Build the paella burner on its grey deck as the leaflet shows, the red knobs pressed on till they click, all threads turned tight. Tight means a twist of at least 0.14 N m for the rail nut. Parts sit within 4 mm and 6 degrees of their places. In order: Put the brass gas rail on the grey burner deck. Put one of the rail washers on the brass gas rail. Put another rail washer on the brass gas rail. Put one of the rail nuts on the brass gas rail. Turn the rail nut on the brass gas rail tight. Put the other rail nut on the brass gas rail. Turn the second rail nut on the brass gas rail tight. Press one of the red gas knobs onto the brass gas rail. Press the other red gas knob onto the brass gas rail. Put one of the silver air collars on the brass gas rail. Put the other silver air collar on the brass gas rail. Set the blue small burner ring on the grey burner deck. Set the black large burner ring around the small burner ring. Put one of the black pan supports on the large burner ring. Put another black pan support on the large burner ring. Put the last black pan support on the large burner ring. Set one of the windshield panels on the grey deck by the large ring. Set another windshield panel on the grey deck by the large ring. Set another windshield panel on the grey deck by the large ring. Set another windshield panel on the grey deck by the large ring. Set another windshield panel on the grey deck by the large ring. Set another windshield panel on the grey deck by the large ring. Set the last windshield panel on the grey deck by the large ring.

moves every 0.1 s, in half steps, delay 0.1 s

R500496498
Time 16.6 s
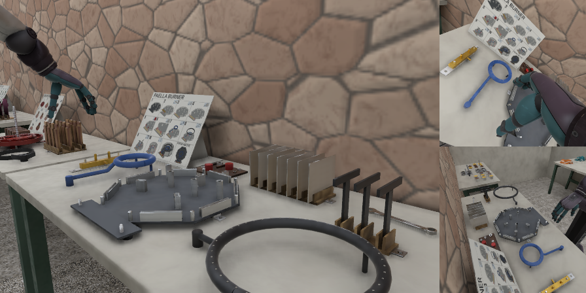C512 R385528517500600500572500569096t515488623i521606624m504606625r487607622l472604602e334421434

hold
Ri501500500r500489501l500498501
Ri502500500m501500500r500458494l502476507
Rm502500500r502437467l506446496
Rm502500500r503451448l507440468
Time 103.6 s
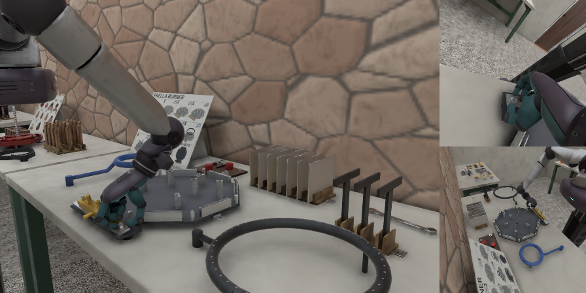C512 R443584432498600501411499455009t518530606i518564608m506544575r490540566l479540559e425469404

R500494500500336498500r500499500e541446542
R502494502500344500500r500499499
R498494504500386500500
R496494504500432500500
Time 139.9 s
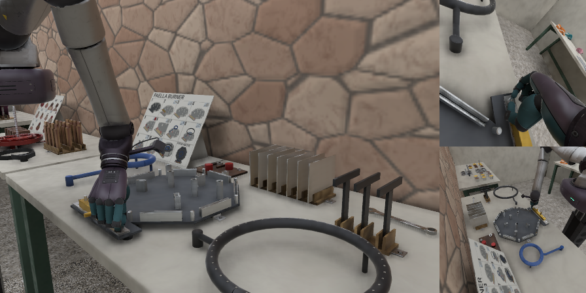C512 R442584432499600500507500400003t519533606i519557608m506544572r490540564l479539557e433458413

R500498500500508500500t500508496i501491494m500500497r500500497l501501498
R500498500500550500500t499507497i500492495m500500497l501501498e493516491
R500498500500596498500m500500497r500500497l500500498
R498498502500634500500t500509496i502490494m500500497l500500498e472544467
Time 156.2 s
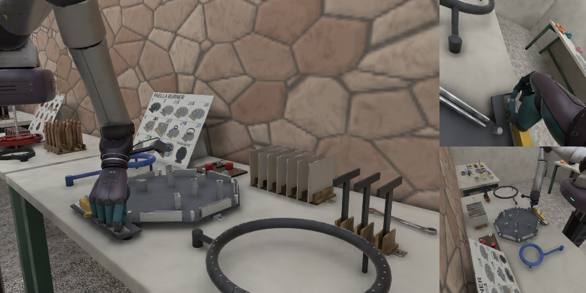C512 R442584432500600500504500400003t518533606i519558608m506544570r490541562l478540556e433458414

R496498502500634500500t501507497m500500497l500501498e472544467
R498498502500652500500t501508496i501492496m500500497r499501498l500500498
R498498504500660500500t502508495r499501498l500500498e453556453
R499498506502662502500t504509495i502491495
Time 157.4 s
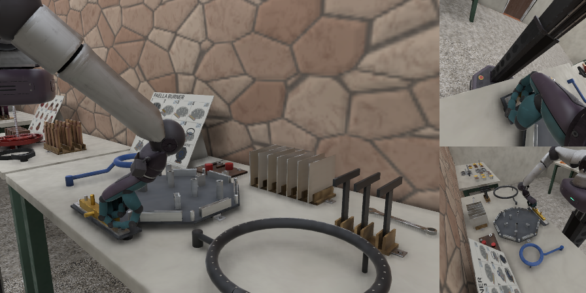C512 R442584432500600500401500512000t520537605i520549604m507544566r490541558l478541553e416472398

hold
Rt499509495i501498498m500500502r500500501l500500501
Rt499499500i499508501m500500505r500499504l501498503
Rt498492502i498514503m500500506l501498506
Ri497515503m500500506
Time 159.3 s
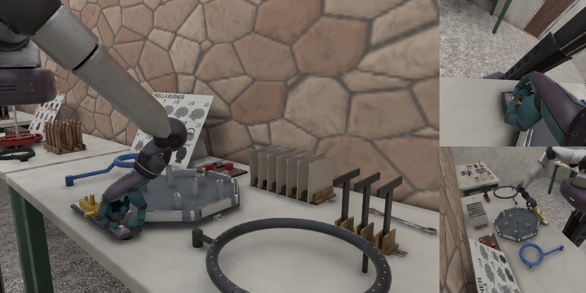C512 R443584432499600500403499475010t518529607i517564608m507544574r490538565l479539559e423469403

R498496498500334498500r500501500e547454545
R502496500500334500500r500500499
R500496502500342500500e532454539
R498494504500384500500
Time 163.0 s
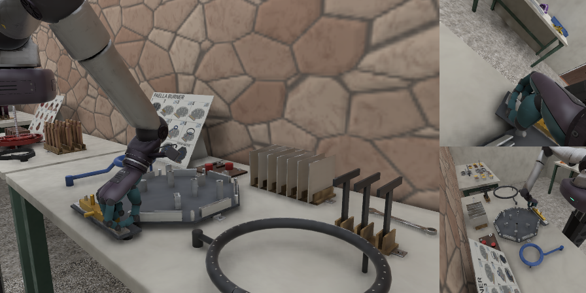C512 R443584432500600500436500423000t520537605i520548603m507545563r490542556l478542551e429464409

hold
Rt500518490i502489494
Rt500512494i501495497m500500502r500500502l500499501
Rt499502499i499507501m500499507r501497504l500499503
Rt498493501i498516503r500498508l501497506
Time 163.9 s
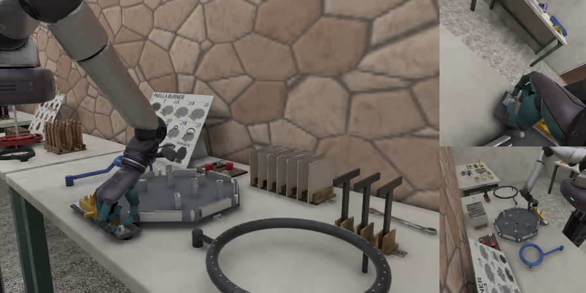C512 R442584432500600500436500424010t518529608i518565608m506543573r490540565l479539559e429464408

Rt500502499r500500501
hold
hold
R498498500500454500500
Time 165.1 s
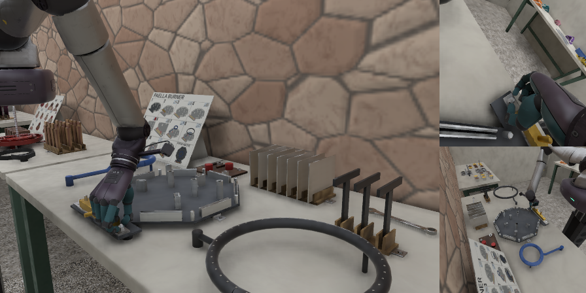C512 R442584432500600500472500404009t517530607i518564608m506543574r490540566l479539559e432461411

hold
Rt500503500i500495500
Rt501503500i501495500
Ri501495500
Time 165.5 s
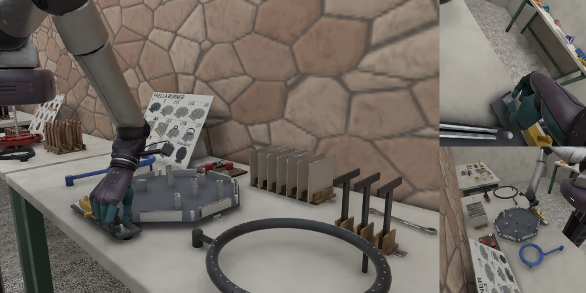C512 R442584432500600500472500404004t517533607i518559608m506543574r490540566l479539559e432461411

Rt500497500i501494500
Rt500502498i500496498
Rt500504498i500497497m500500498r500500498l500500499
R498498502500502500500t501506498i501496497m500500497l500501498
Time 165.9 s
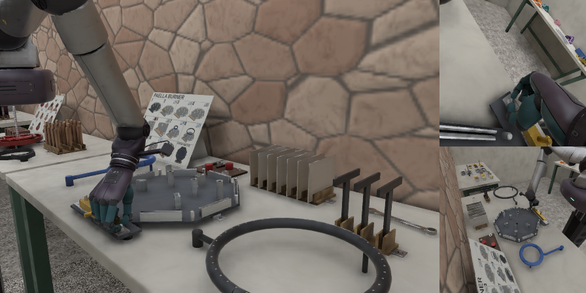C512 R442584432500600500472500404003t517532607i518556609m507543574r490540566l479539559e432461411

R498498502500514500500i501494497r500500497
R498498500500528500500m500500498l501501498
R498498502500540500500t500506497i501493496m500500498r500501498
R498498502500546500500t501506497i502492496
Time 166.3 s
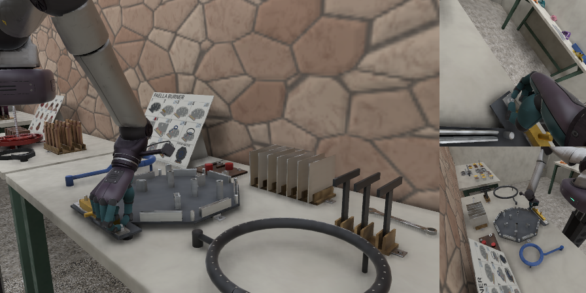C512 R442584432500600500464500407002t517533607i518557609m507543571r490540563l479540557e432461411

R498498502500548500500t502507496m500500498r500500499l500500499
R498498502500548500500t502508496i502491495r500500499
R500500502500548500500e486520485
R500500502500548500500t503509495i501489494m500500499r500501499l500500499
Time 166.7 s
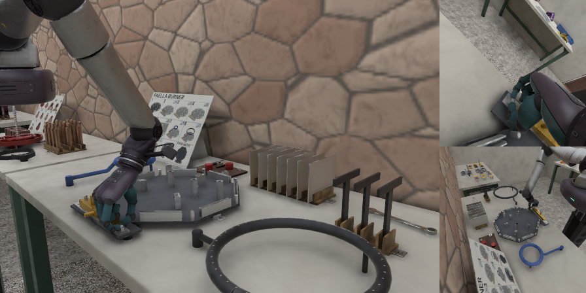C512 R442584433500600500441500419002t516533607i520557609m507544569r490541562l479540556e430463409

R500500502500548500500
R500500502500548500500t504510494i501488493m500500499r500500498l500500499
R500500500500550500500
R502500500500548500500t503512493i498487492m500501499r500500499
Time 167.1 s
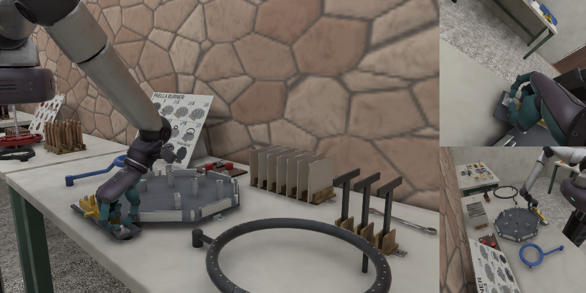C512 R441584433499600500423499436001t516533607i525556609m507544568r490541560l478540555e428466407

R500498498500534500500
R498498500500520500500t505513493i496488492m500500499r500501499l500501499
Ri499486490m500500499
Rt506514491
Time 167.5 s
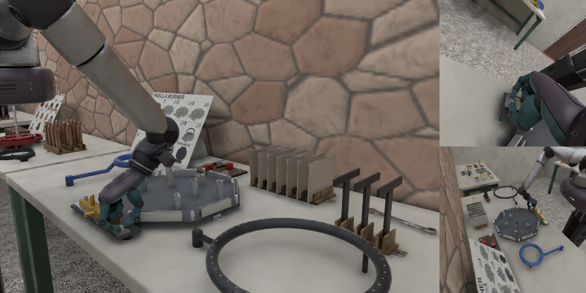C512 R443584432500600499413499451002t516534607i519556609m507544567r490542559l478541554e426467406

hold
Rt501515491i503486491m500500499r500500499l501500499
Rt500512494i502489493
Rt500504498i501496498l500501500
Rt499498500i498502500m500500501r500500501l499500501
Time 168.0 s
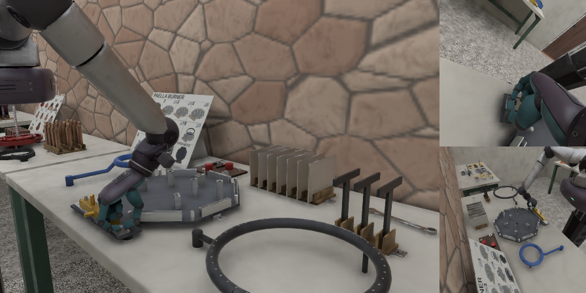C512 R442584432500600500412499452000t521535607i521555608m507544565r490542558l479541553e426467405

Rt498495500i496505500
Rt499494501i498505500
R498498502t498494500i498508499m500499504r500499503l500500502
Rt498499500m500499505r500499505
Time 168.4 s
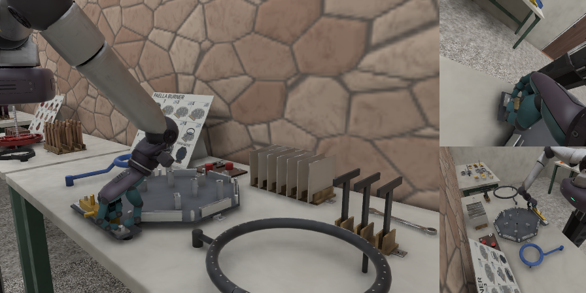C512 R442584433499600500412499452006t520531607i519559608m507544566r490542559l478541554e426468406

Ri499503499m500500506r500499505l501498503
Rr500499503l501498503
Ri500499500m500500503r500500502l501499503
hold
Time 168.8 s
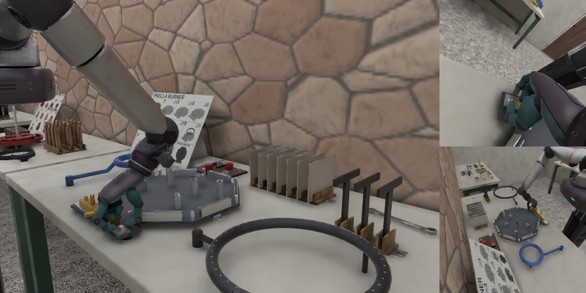C512 R442584433499600500412499452010t518529607i517565608m507544573r490540564l478539557e426468406

Rl500500502
Rt499500500
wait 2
R496496500500460500500e509490507
R496496498500418500500
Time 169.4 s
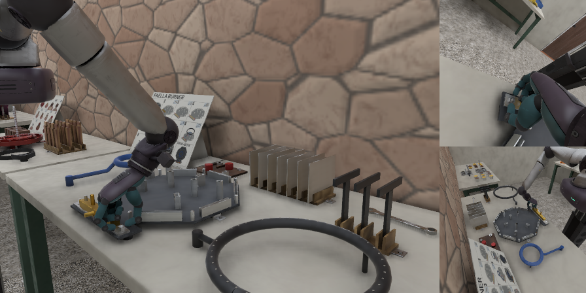C512 R442584433499600500412499452009t517530607i518564608m507543574r490541566l478539560e426468405

R496496498500384500500
R496498500500378500500e534466535
R498496500500408500500
R496496502500446500500
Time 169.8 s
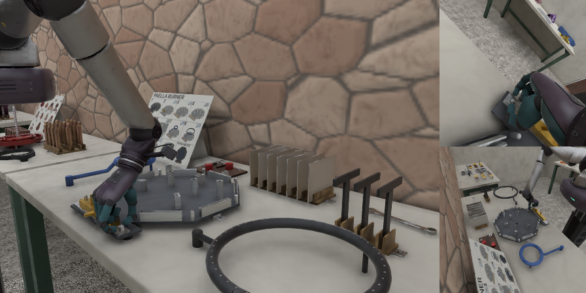C512 R442584432500600500453500412009t517530607i518564608m507543574r490541566l478539560e430463410

hold
hold
hold
hold
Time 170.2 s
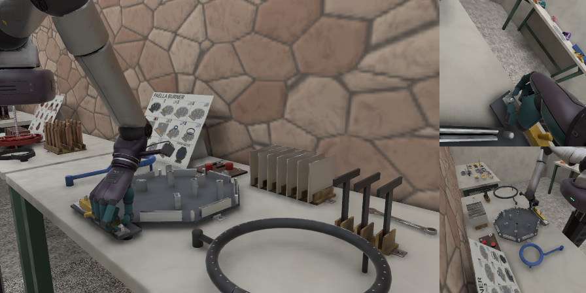C512 R442584432500600500467500405009t517530607i518564608m507543574r490541566l478539560e432462411

Rt500505499i500495500
hold
Rt500504500i500495500
Rt500501500i500495500
Rt500497500i500495500
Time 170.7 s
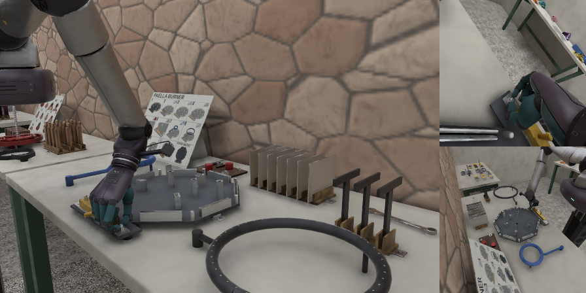C512 R442584433500600500467500405003t517533606i518559608m507543574r490541566l478539560e432462411

Ri500495500
Rt501503499i501497498m500500499l501500499
Rm500500498r500500499l501500498
Rt501505499i501497498m500500498r500500498
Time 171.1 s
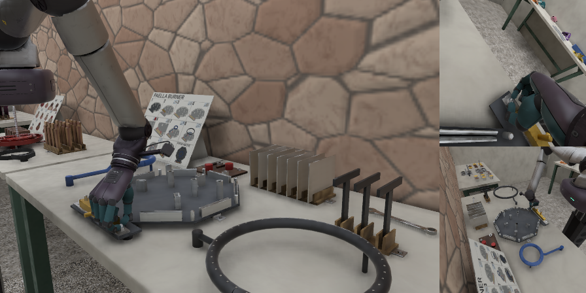C512 R441584432500600500467500406002t518532606i519556608m507543574r490541566l479539559e432461411

Rt500505498i500495497m500500498r500500498l500500498
R500498500500502500500t500505498i501494497m500500498r500500498
R500498500500514500500t500506497i501493496m500500498r499500498l500501498
R498498502500528500500m500500498
R498498502500540500500t501507497i502492496r500501498
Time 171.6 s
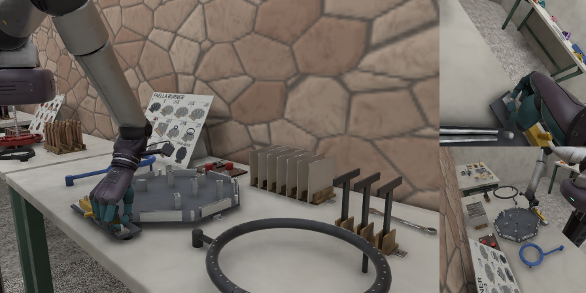C512 R441584432500600500466500406002t517534606i518557608m507543571r490541563l479540557e432462411

R498498502500546500500
R498498502500548500500t502508496i502491495m500501499l500500499
R500500502500548500500e486520485
R500500502500548500500t503510495i501489494m500500498r500500499
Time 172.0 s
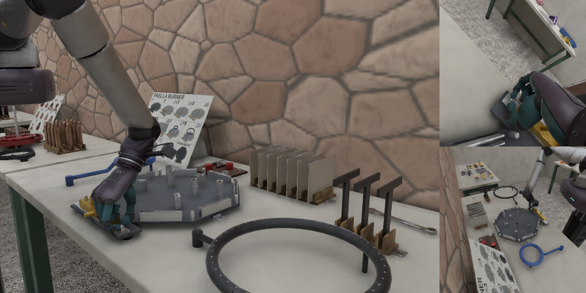C512 R441584433500600500445500416002t516534607i520557608m507544569r490541561l479540555e430463410

R500500502500548500500
R500500502500548500500t504511494i501488493l501500499
R500500502500550500500
R500500500500550500500t505513493i503487493m500501499r499500499
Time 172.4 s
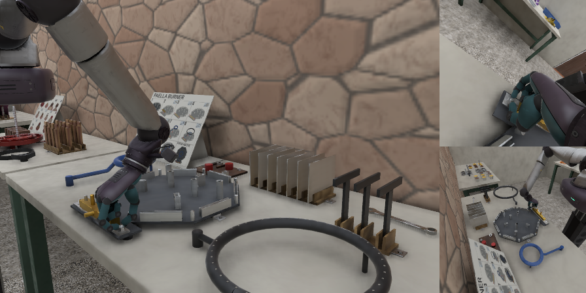C512 R441584433499600500426499433002t515534607i518557608m507544567r490541560l478540555e428466407

R502500500500546500500
R502500498500534500500t505514492i503486492m500500499r500501498l500501499
hold
Rt506515491i503486491m500500499
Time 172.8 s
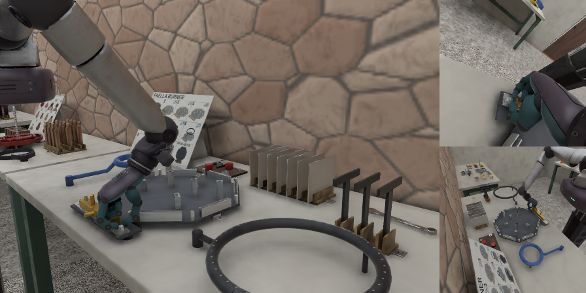C512 R441584434499600500412499453002t515534607i518557609m507544566r490542559l479541554e426468406

hold
Rt506516490i503485490m500500499l500500499
hold
Rt505513492i502488492m500500499r500500499
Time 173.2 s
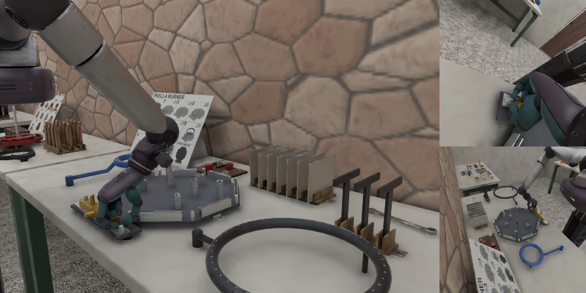C512 R441584434499600501410500455002t514534607i519556609m507544565r490543559l478541553e425468405

Rt502505498i501495498m500501500
Rt499499500i498501500m500500501r500500501l500500501
Rt500496501i497503499m500500501
Rt501494501i498505499
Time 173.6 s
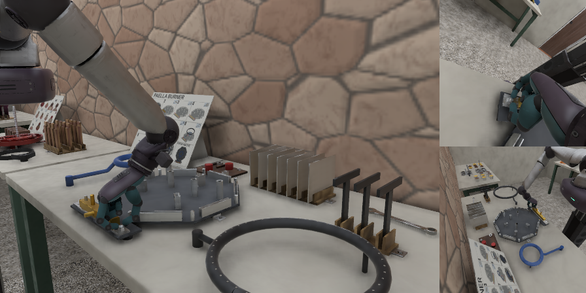C512 R442584433499600501410500456003t514533607i519557609m507544565r490543559l478541553e425468405

Rt502496499i498508499m500499504r500499503l500500502
Rt502500499i499505500m499500506r500498503
Rt502501499m499500506r500499504l501498503
Rm500500504r500498503l501498503
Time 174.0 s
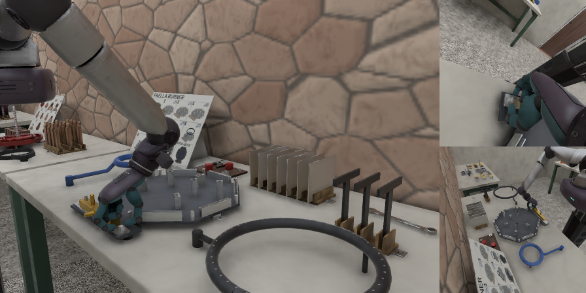C512 R442584433499600500410499456010t516529607i518565608m506544570r490541562l478541555e426468405

Rt501500500m500500502r500499503l501499503
Rm500500502r500500502
Rl500500502
Rr500500501
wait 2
R496496498500456498500e509490507
